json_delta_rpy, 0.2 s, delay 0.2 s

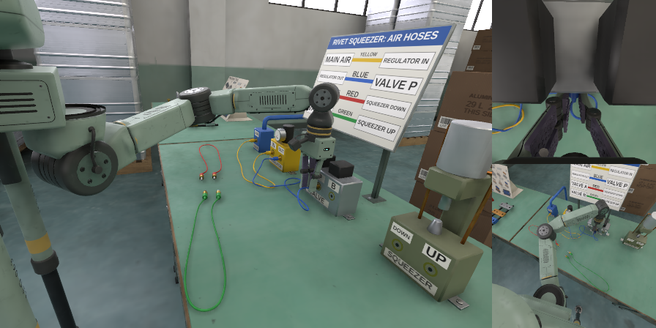R 767 -133 61, 0 1 -100, -21 -98 0, 13. Base. Camera 245 -564 382, 52 76 -38, 83 -55 4

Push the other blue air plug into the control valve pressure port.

{"arm": {"grip": 0.25}}
